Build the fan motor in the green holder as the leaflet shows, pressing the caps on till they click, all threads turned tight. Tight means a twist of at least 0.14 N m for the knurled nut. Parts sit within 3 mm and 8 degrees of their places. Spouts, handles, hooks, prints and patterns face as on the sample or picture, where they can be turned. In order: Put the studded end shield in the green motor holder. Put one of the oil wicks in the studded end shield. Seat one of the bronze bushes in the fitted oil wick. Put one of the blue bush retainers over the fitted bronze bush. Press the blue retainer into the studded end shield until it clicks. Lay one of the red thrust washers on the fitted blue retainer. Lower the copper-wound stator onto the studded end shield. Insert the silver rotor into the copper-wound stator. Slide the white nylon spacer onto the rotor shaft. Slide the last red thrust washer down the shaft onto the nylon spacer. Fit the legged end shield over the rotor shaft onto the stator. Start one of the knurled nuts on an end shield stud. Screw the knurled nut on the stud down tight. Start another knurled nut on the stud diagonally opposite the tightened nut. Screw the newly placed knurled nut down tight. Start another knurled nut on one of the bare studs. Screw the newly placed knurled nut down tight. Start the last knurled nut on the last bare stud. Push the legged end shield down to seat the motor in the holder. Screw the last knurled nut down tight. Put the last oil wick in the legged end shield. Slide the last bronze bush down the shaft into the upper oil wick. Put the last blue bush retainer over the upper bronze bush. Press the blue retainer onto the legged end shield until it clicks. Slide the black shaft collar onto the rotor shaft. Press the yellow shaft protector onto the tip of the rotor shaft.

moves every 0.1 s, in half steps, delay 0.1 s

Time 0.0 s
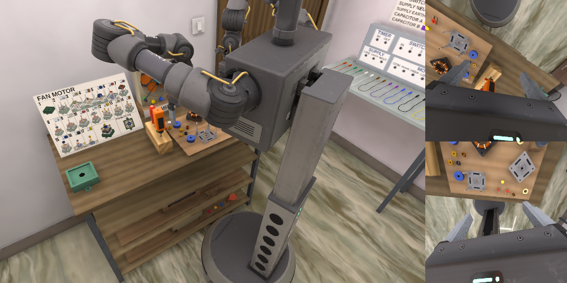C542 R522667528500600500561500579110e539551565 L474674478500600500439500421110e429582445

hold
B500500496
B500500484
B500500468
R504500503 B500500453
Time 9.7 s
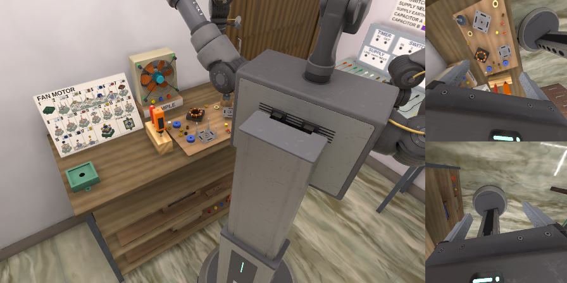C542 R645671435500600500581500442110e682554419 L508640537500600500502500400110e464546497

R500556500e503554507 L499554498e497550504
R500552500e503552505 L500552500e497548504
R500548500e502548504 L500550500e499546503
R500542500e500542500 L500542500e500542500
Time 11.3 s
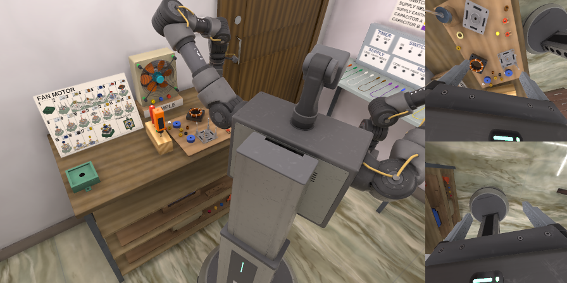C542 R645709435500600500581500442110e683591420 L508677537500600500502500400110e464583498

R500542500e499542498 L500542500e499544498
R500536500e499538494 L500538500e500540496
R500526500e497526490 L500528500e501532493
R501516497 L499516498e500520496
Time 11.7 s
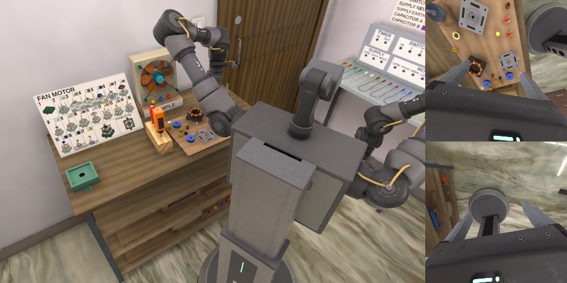C542 R645718435500600500581500442110e682601419 L508686537500600500502500400110e464593497

hold
L500500500
hold
hold
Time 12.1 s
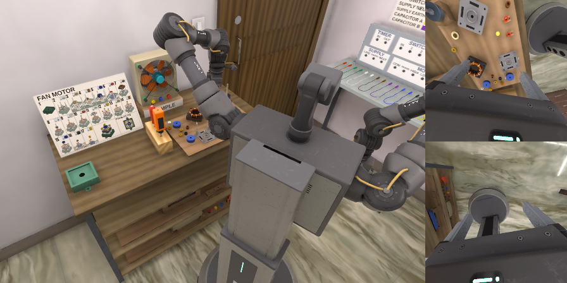C542 R645718435500600500581500442110e682602419 L508687537500600500502500400110e464594497

hold
R500500500 L500494496502496499500
L497488490502492499500
L490486476500486500500
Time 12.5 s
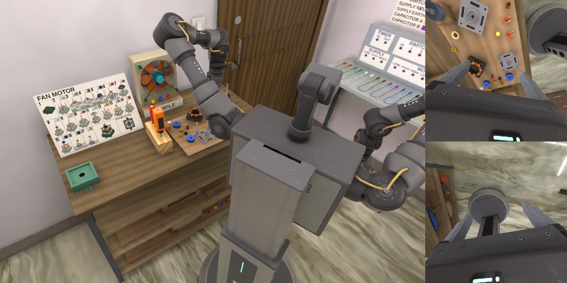C542 R645718435500600500581500442110e682602419 L508686536500600500505500400110e463594496

L484492463500480500460
L480510454500474500460
L478532451500470500460
L480552454498466501460
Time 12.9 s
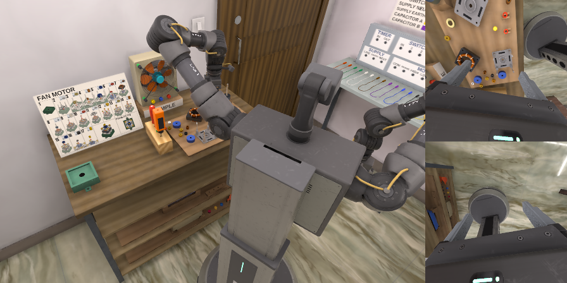C542 R645718435500600500581500442110e682602419 L505686528500600501519501402099e459595492

L484566461498464501463
L487568473500468500500
L490564480500472500500
L494552487500476500500
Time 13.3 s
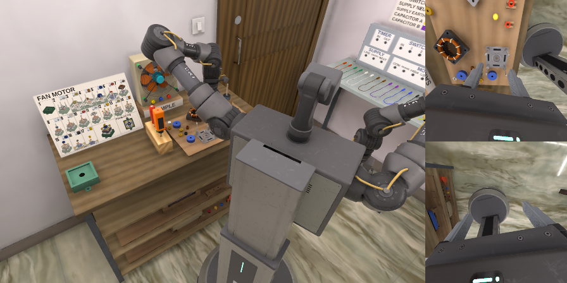C542 R645718435500600500581500442110e682602419 L501699521500600500542500409055e452603493

L498540492500482500500
L500528496500488500500
L499518498
L500510500
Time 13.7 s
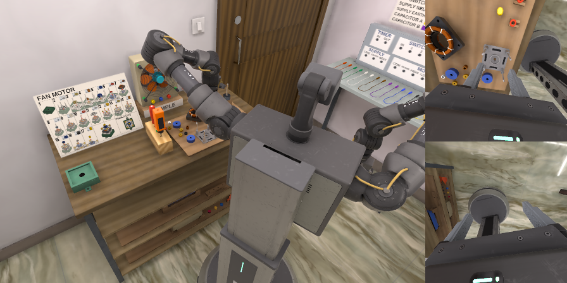C542 R645718435500600500581500442110e682602419 L501707520500600500553500415055e451610497

hold
hold
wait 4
L496508497
L493518495500498500500
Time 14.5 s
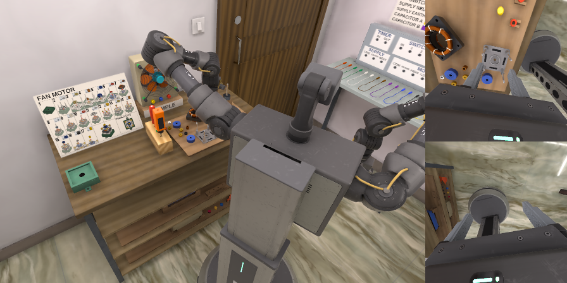C542 R645718435500600500581500442110e682602419 L501708520500600500553500415055e450611498

L487538491498496501500
L482554491498494501500
L485570492
L489576496
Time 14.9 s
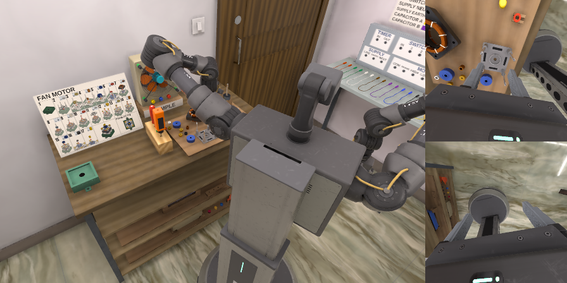C542 R645718435500600500581500442110e682602419 L498717518500600500555500417055e448619500

L494572496
L496558497
L499540498503498501500
L500528500
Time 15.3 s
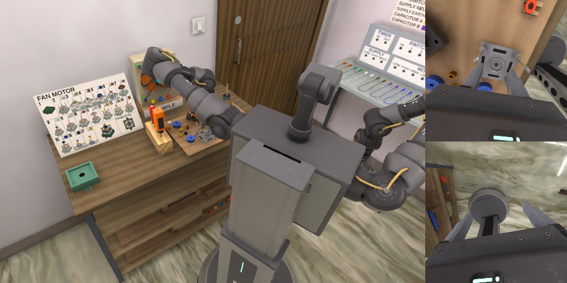C542 R645718435500600500581500442110e682602419 L497731518500600499555499417055e446631505

L502518499500500500500
L502514499
hold
L500502500
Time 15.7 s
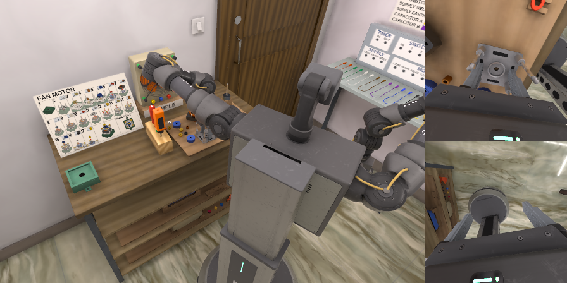C542 R645718435500600500581500442110e682602419 L497735518500600500556500417055e446635506

hold
L500498500500500500474
hold
hold
hold
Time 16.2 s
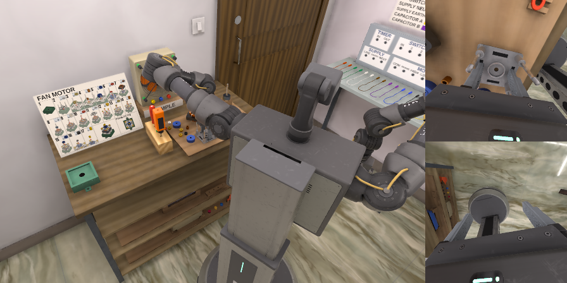C542 R645718435500600500581500442110e682602419 L497734518500600500556500417039e446634506

hold
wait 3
L500490500500498500500
L496474500500496500500
L487450502500490500500
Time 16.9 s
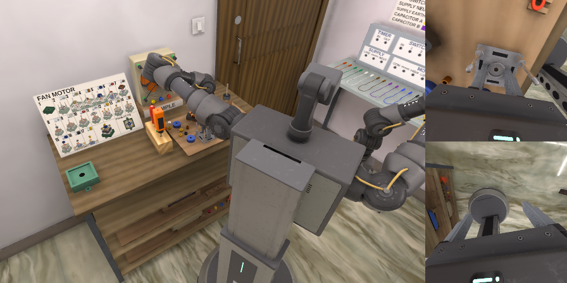C542 R645718435500600500581500442110e682602419 L497733518500600500556500417038e446632505

L477428502500484500500
L461412503500480500500e499392434
L446404504500476500500
L436404506500474500500
